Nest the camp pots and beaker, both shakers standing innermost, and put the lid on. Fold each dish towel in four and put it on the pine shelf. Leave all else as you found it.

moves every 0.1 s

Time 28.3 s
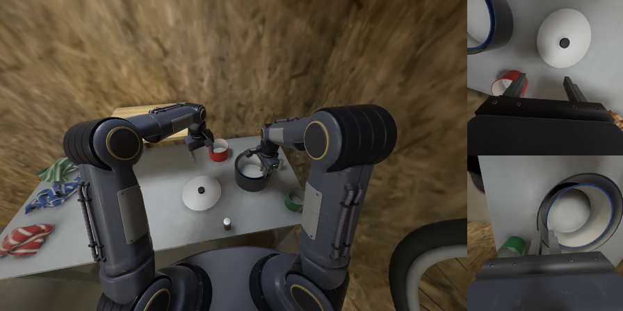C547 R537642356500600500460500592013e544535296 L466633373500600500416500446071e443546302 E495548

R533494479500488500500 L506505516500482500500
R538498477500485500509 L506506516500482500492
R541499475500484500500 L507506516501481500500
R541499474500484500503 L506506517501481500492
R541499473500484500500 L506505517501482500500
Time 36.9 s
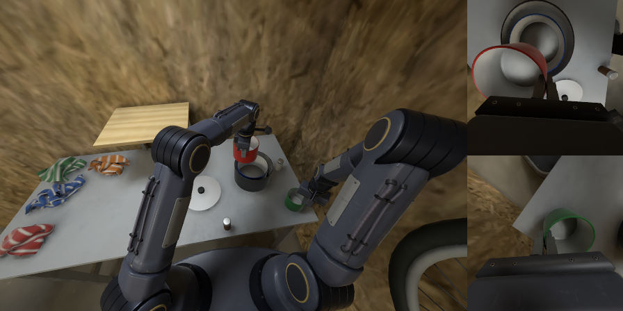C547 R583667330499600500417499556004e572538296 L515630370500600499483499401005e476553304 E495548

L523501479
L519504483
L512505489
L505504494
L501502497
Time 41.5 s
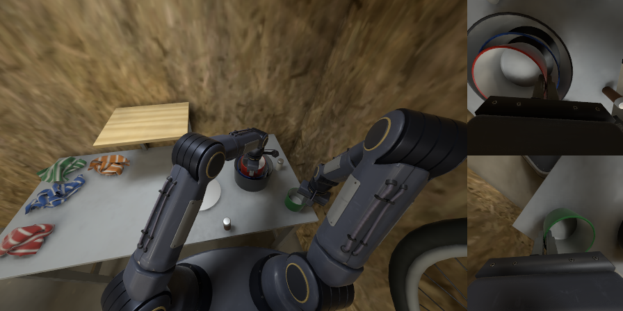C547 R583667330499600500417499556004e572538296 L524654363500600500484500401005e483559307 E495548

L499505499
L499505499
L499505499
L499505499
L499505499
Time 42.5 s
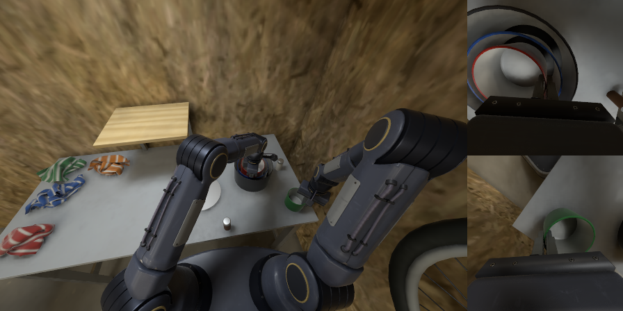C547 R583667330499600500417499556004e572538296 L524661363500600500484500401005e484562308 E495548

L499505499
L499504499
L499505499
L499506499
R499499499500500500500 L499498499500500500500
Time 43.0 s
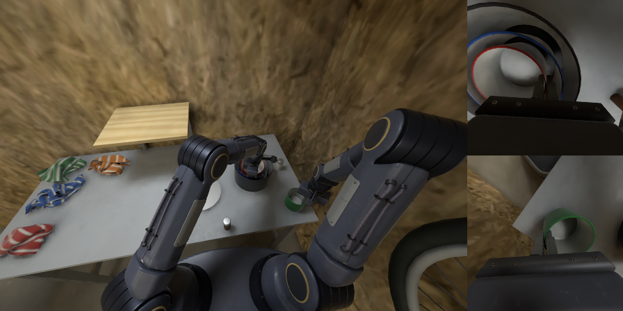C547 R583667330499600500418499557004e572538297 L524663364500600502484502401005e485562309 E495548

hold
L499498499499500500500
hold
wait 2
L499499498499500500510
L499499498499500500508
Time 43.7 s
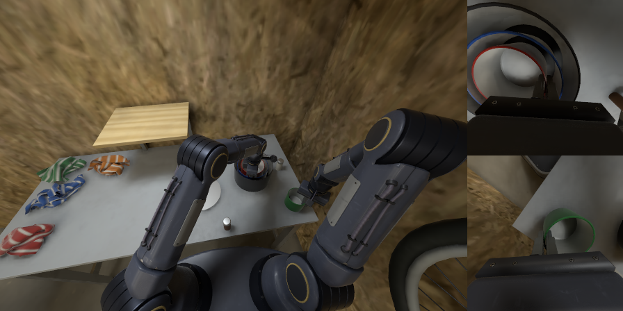C547 R583667330499600500417499556004e572538296 L524662363500600500484500401005e484562308 E495548

hold
hold
hold
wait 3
R500497499 L499496499
R500495499 L499492499
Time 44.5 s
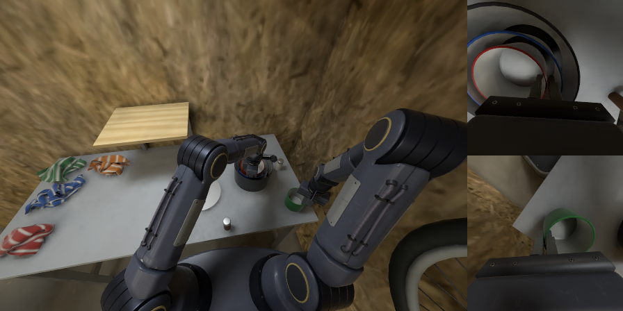C547 R583667330499600500417499556004e572538296 L524662363500600500484500401013e484562308 E495548

R499490500 L499485499
R499485499 L499479499
R499482499 L499473499
R499480499 L500470500
R499481499 L500471499
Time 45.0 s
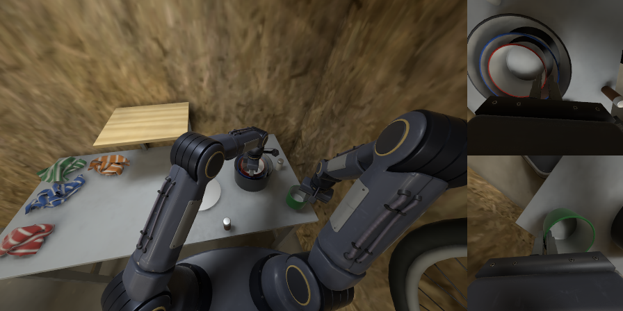C547 R583660330499600500417499556004e571535290 L524651363500600500484500401013e483558306 E495548

R499480499 L498472498500501501503
R499480499 L496477493500504501500
R499480499 L493483488500508500507
R499481499 L490490482500512500500
R499480499500500499500 L487495478500515500504
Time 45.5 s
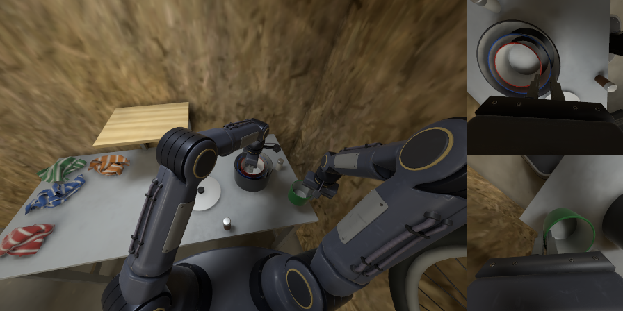C547 R583650330499600500417499556004e572532280 L521641359500600500474500404020e479551301 E495548

R499481499 L486499475500517500500
R499481499 L486499474500518500505
R499481499 L485499474500518500500
R500480499 L486499474500517500504
R499480500 L485499474500517500500
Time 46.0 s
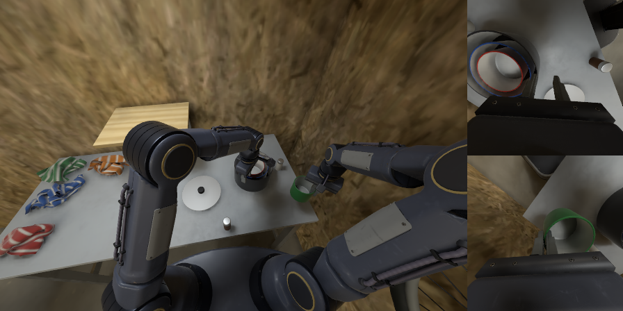C547 R583640330500600500418500557004e575530271 L515641347500600500446500416033e470543295 E495548

R499480500 L485499474500518500505
R496483501 L485499474500518500500
R493485504 L485500474500517500505
R486489510 L485499474500518500500
R479494516 L485499475499517500504
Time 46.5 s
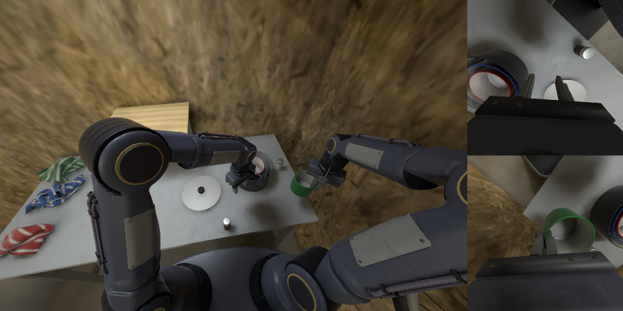C547 R581633333500600500418500557004e576530268 L508641334500600501422500437043e462537289 E495548

R475498520 L485499475499517500500
R473499522 L485500474500518500505
R473499522 L486500474500518500500
R472499522 L486499473500517501504
R472499523 L485499474500517500500
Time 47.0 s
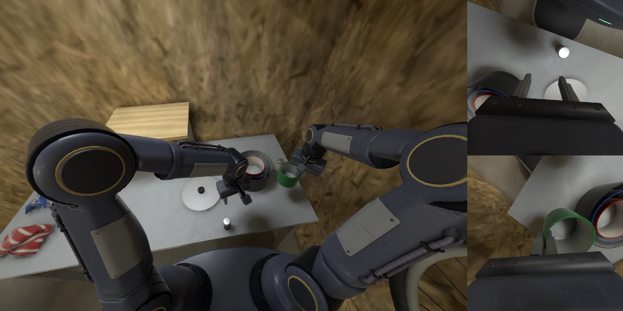C547 R569632343500600500418500557004e569530278 L501641322500600500408500462056e453533282 E495548

R472499523 L486500474500517500503
R473499522 L486504476500516500500
R473499522 L489509477500514500500
R473499522 L492518481499509500500
R472499523 L496525485499505500500
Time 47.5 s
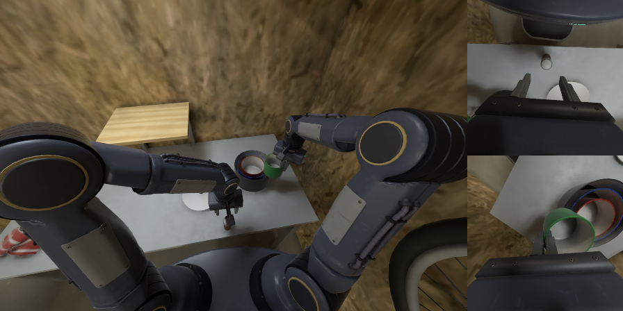C547 R554632356500600500418500557004e561532290 L495645310500600500401500489059e448531278 E495548

R473499522 L498523491
R473499522 L499516494
R473499522 L500507496
R473500522 L500502498
R475501520
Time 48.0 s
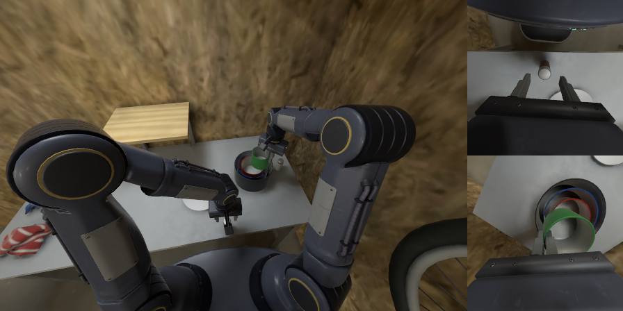C547 R540632367500600500418500557004e552537299 L495652307500600500400500491059e452533282 E495548

R478503517
R486505511
R493505506
R498503502
R499500500
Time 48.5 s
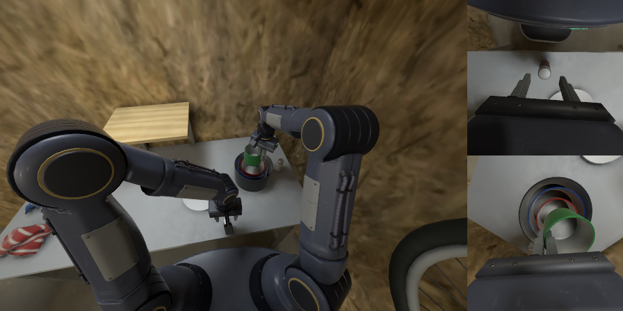C547 R533635373500600500418500557004e547540305 L495652307500600500400500490059e452533282 E495548

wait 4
R501499498 L500500499
hold
hold
hold
L500500499
R499501499 L500502499
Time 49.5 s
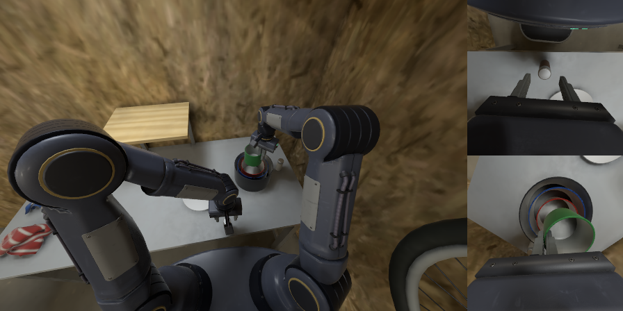C547 R534635373500600500418500557004e547540304 L495652307500600500400500490059e452533282 E495548

R500503499 L500504499
R500505499 L500506499
R500505499 L500506499
R499505499 L500506499
R500504499 L500505499
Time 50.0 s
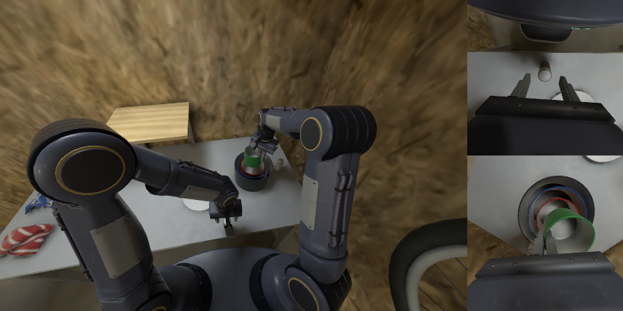C547 R534637373500600500418500557004e547540305 L495655307500600500400500490059e454534284 E495548

R500504499 L500505499
R500504499 L499505499
R499505499 L499506499
R499504499 L500506499
R500504499 L500506499
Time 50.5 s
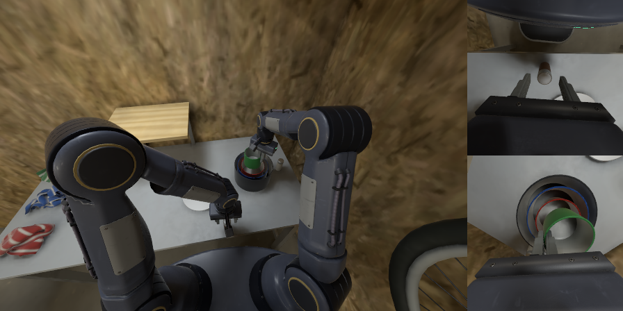C547 R534640373500600500418500557004e546541307 L495658307500600500400500490059e457535285 E495548

R500504499 L500505499
R500504499 L500505499501500501500
R499504499 L500505500
R500505499 L500506499
R500505499 L500506499
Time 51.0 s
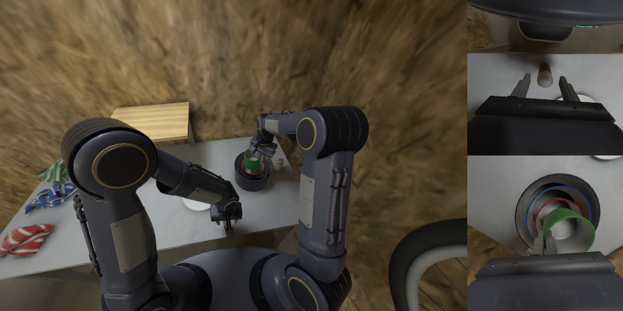C547 R534642373500600500418500557004e546542308 L495661307499600501400499491059e460536287 E495548

R500505499 L500506499
R499504499 L499505499
R499504499 L499503499
R500504499
R500505499 L500500499
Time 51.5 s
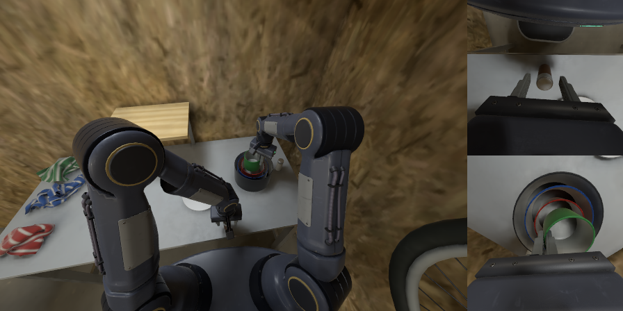C547 R534646373500600500418500557004e546543309 L495664307499600500400499490059e461537288 E495548

R500505499
R500505499
R500505499
R499505499
R499505499
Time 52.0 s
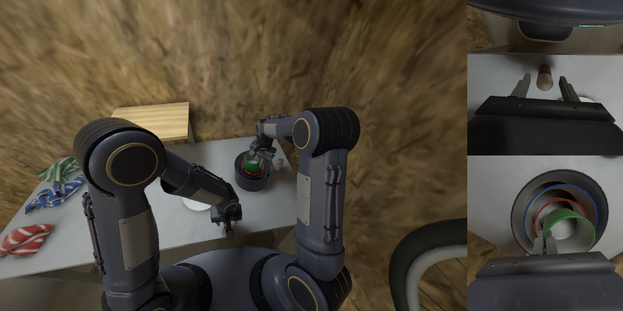C547 R534649373500600500418500557004e545544310 L495664307499600501400499490059e462537288 E495548

R500505499
R500505499
R500505499
R499505499
R499505499
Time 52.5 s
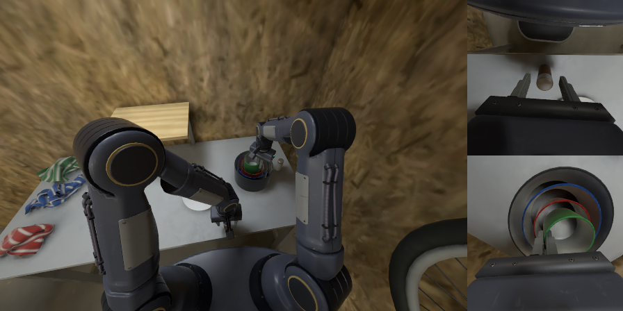C547 R534652373500600500418500557004e545545312 L495664307499600501400499490059e462537288 E495548

R500505499
R500505499
R500505499
R500505499
R500505499
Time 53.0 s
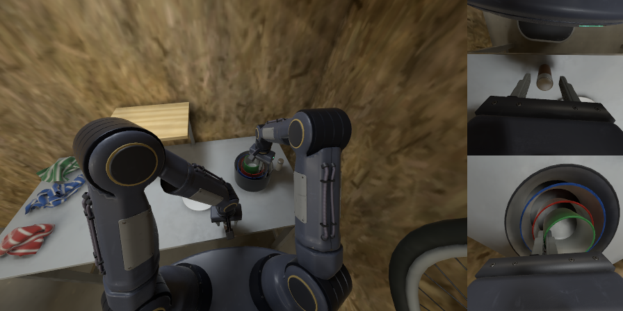C547 R534655373500600500418500557004e544547313 L495664307499600501400499490059e462537288 E495548

R500505499
R500505499
R500505499
R499505499
R499505499
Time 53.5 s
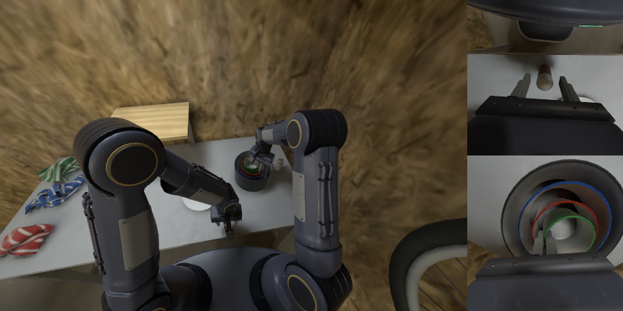C547 R534658373500600500418500557004e544548315 L495664307499600501400499490059e462537288 E495548

R500505499
R500505499
R500505499
R500505499
R500505499
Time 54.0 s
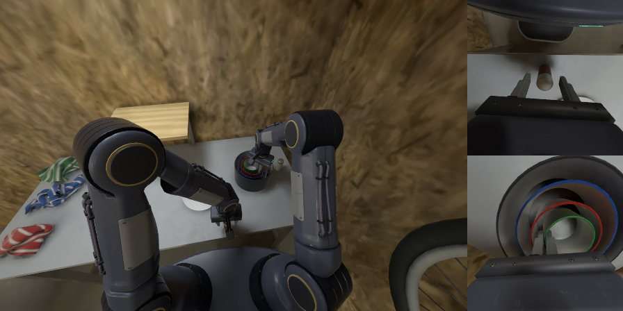C547 R534661373500600500418500557004e544549316 L495664307499600501400499490059e462537288 E495548

R499505499
R499505499
R500505499
R500505499
R500498499
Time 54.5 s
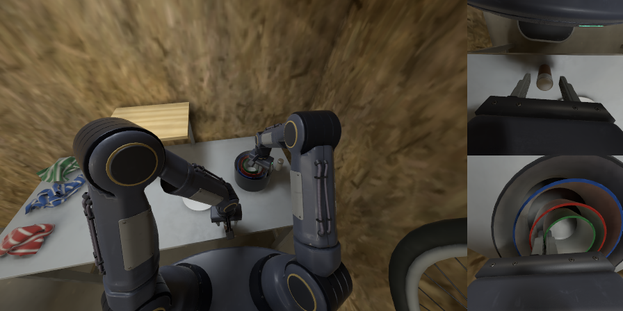C547 R534664373499600501418499557004e544550317 L495664307499600501400499490059e462537288 E495548

hold
hold
hold
hold
R500499499
R500499499501500500510 L500500499500500500460
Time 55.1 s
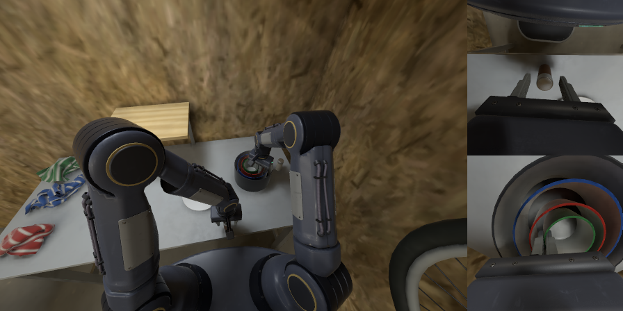C547 R534663373500600500418500557004e543550317 L495664307499600501400499490059e462537288 E495548

R500499499501500500509 L500500499500500500460
L500499499500500500460
hold
hold
hold
hold
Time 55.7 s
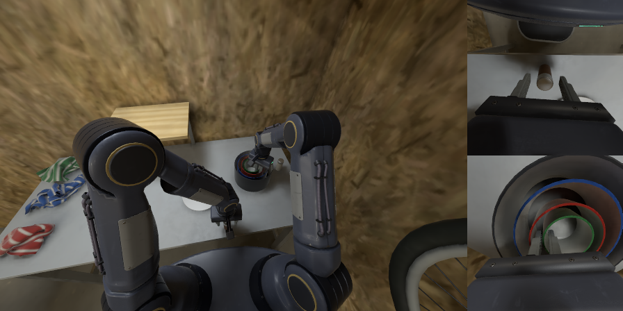C547 R534663373500600501418500557013e543550317 L495664307499600500400499490059e462537288 E495548

hold
L499500499500500500460
L499500499500500500460
hold
hold
L500500499
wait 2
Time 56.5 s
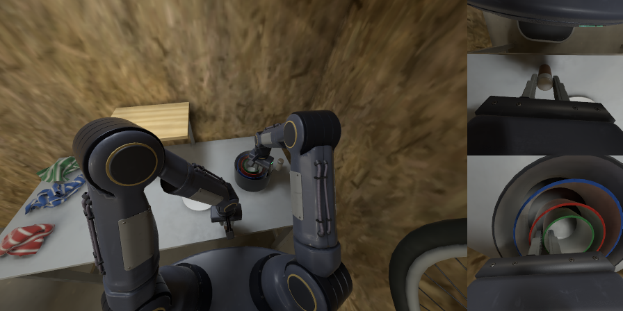C547 R534663373500600501418500557013e543550317 L495664307499600500400499490031e462537288 E495548

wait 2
R500496499
R500492499
R500485499
R499479499
R499473500499500500500
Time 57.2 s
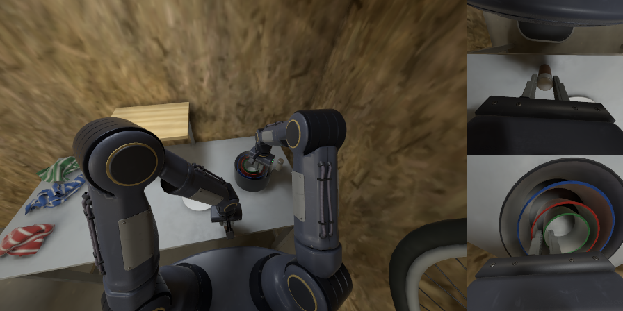C547 R534658373500600501418500557013e544548314 L495664307499600500400499490031e462537288 E495548

R499471500
R500471499
R502472500500499500504
R506476503500495500500
R512483505500492500512
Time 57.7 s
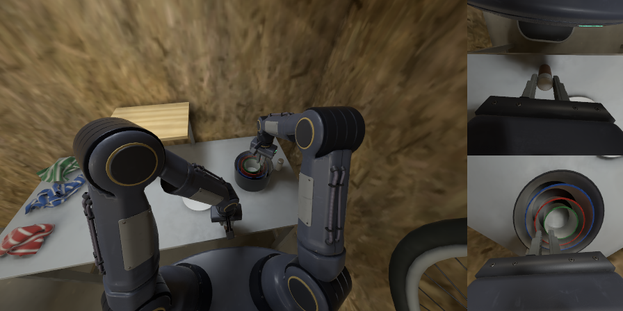C547 R535644374500600500416500554017e547543309 L495664307499600500400499490031e462537288 E495548

R519491508500488500500
R524496511500484500508
R527499513500482499500
R527500513500482500507
R526500512500482500500
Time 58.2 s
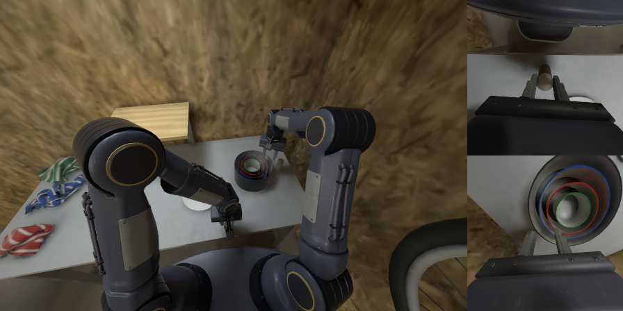C547 R546642380500600500405500530040e554545311 L495664307499600500400499490031e461537288 E495548

R527499512500482500508
R526499512500483500500
R526500512500483500506
R525504512500484500500
R522509510500486500500
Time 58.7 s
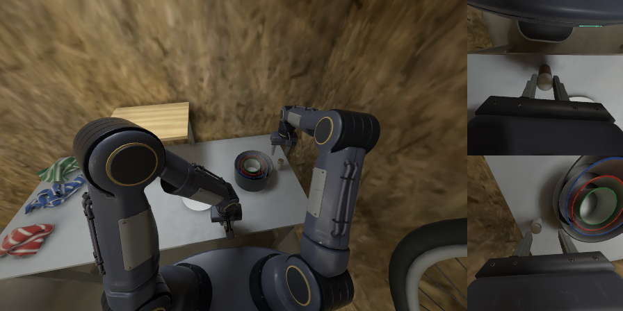C547 R560643386500600499400500500054e561550316 L495664307499600500400499490031e461537288 E495548

R518518507500490500500
R512524504501495500500
R507522501
R504515500
R501507499
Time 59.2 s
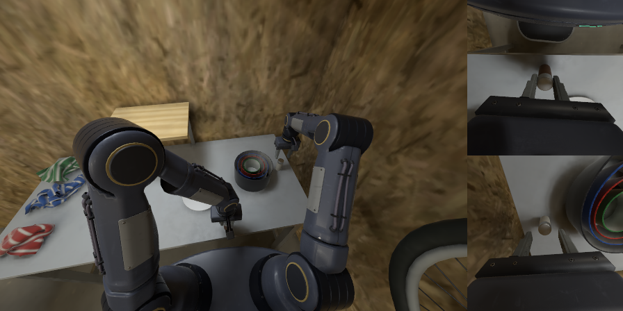C547 R566653389500600500400500490054e564555321 L495664307499600500400499490031e461537288 E495548

R500502499
hold
hold
R499500499
R499502499
R499505499
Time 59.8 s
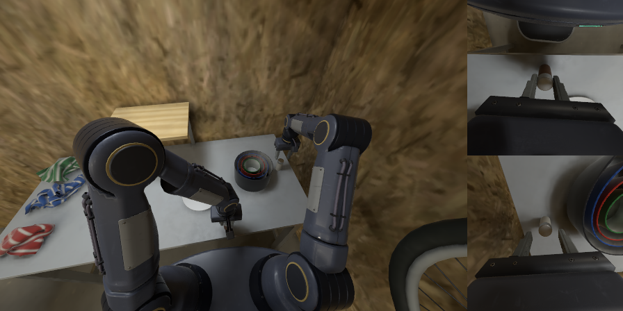C547 R566654389500600500400500491054e564556321 L495664307499600500400499490031e461537288 E495548

R499505499
R499505499
R500505499
R500505499
R499505499
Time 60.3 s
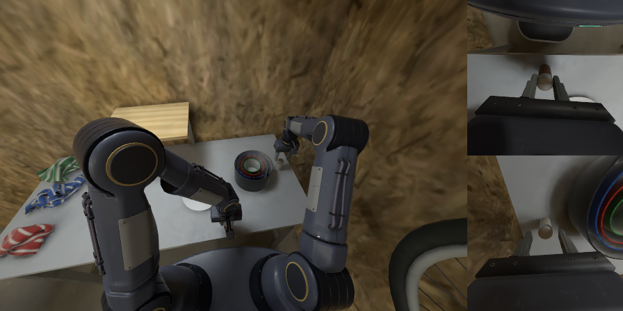C547 R566657389500600500400500491054e564557322 L495664307499600500400499490031e461537288 E495548

R499505499
R500505499
R500505499
R499505499
R499505499
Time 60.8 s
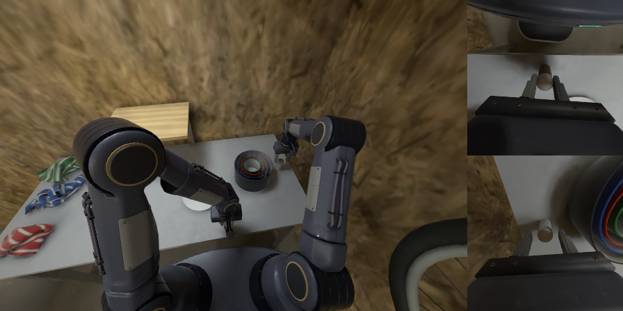C547 R566660389500600500400500491054e564559323 L495664307499600500400499490031e461537288 E495548

R500505499
R500505499
R499505499
R499505499
hold
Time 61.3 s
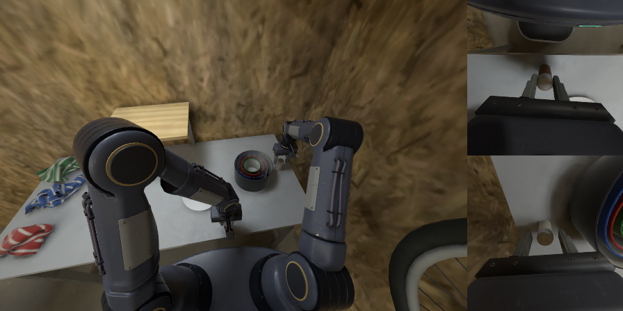C547 R566663389500600500400500491054e564560324 L495664307499600500400499490031e461537288 E495548

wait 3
R499499499500500500460
R499499499500500500460
R499499499500500500460
hold
hold
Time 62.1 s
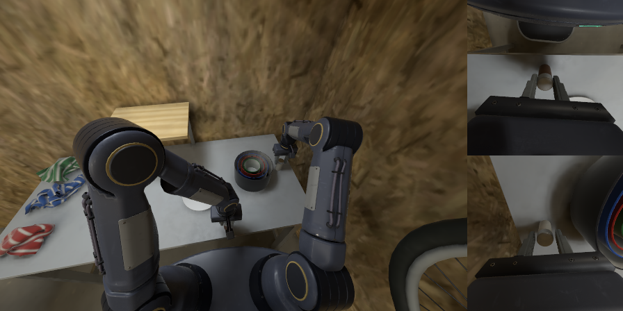C547 R566664389500600500400500491034e564560324 L495664307499600500400499490031e461537288 E495548

R500499499500500500460
hold
hold
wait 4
R499495499
R499490499
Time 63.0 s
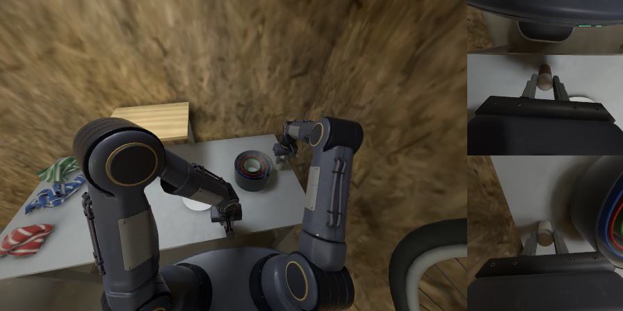C547 R566663389500600500400500491031e564560324 L495664307499600500400499490031e461537288 E495548

R499480499
R499472499
R499466499
R499463500
R499463499500499499500
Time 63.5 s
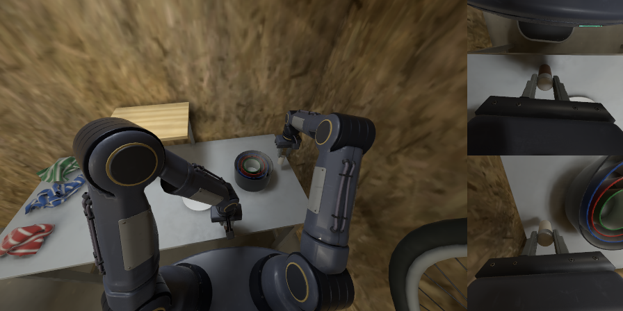C547 R566648389500600500400500490031e564554320 L495664307499600500400499490031e461537288 E495548

R499463499
R499463499
R497466499
R491472498
R483479496
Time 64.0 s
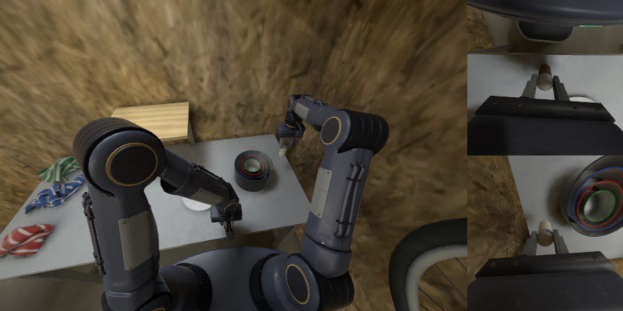C547 R564631389501600500401501490031e563549314 L495664307499600500400499490031e461537288 E495548

R474488495
R467495495
R464499494
R464500494
R464499494
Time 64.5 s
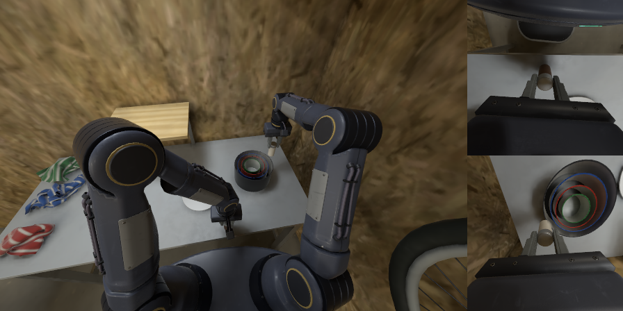C547 R547630386501600500401501490031e558546312 L495664307499600500400499490031e461537288 E495548

R463499494
R464499494
R464500494
R465502494
R469505495
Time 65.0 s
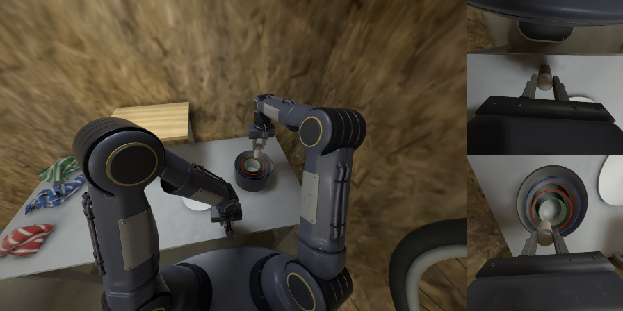C547 R529630384501600500401501490031e550546312 L495664307499600500400499490031e461537288 E495548

R478512496
R487518497
R494518498
R498512499
R500505499
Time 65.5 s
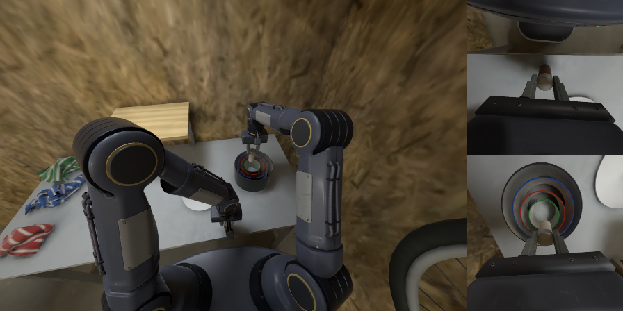C547 R524638383501600500401501490031e547548314 L495664307499600500400499490031e461537288 E495548

R500501499501500500500
hold
hold
R500499499
R500501499
R501504499
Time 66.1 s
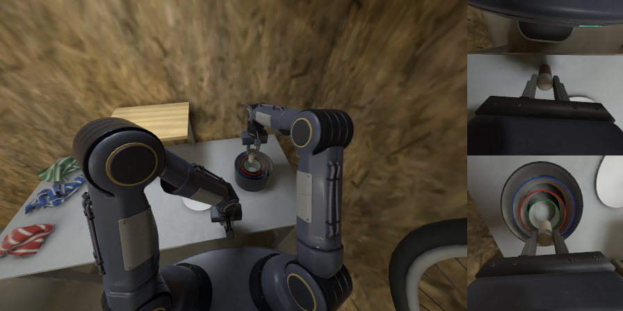C547 R524638383501600500401501490031e547548314 L495664307499600500400499490031e461537288 E495548

R501506499
R501505499
R500505499
R500505499500501500500
R500506499
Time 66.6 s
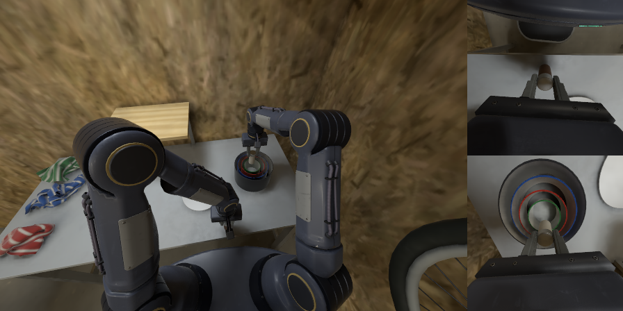C547 R525642383501600500400501491031e546549315 L495664307499600500400499490031e461537288 E495548

R501505499
R501505499500500501500
R500505499
R500505499
R500505499
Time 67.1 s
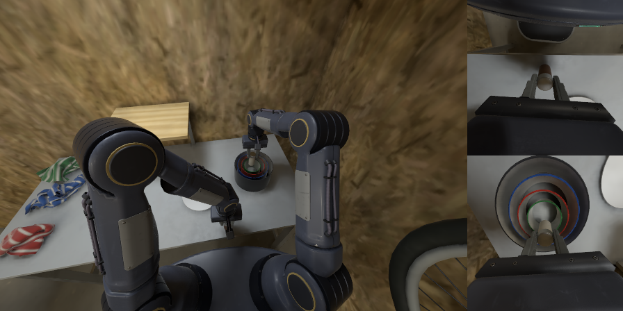C547 R525645383500600500400500491031e547550317 L495664307499600500400499490031e461537288 E495548

R500505499
R500505499
R499505499
R500505499
R500505499
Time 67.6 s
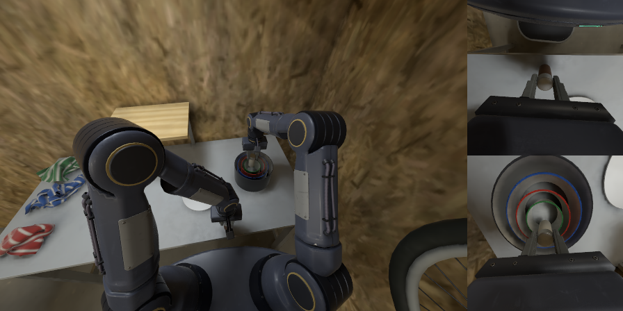C547 R525648383500600500400500491031e546551318 L495664307499600500400499490031e461537288 E495548

R500505499
R499505499
R500505499
R500505499
R500505499
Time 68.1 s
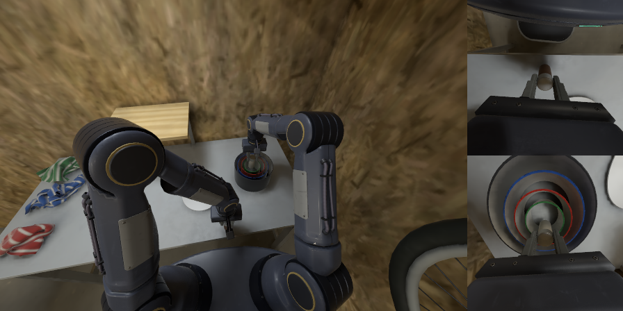C547 R525651383500600500400500491031e546552319 L495664307499600500400499490031e461537288 E495548

R500505499
R500505499
R500506499
R499506499
R499505499
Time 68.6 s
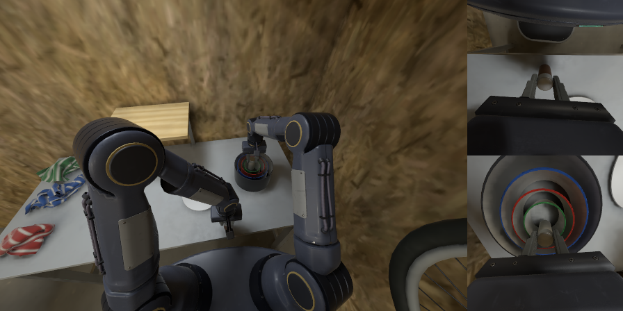C547 R525654383500600500400500491031e546553320 L495664307499600500400499490031e461537288 E495548

R500505499
R500505499
R500505499
R499505499
R500505499
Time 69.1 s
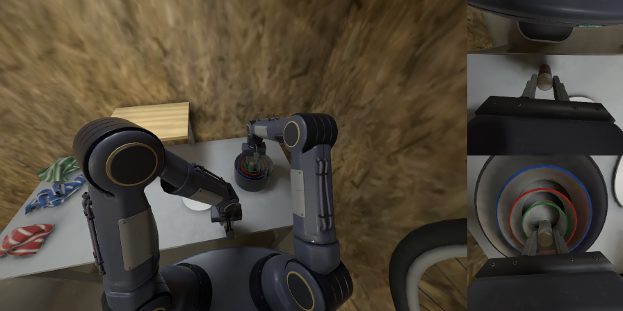C547 R525657383500600500400500491031e545554321 L495664307499600500400499490031e461537288 E495548

R500505499
R500505499
R499505499
R499505499
R500504499
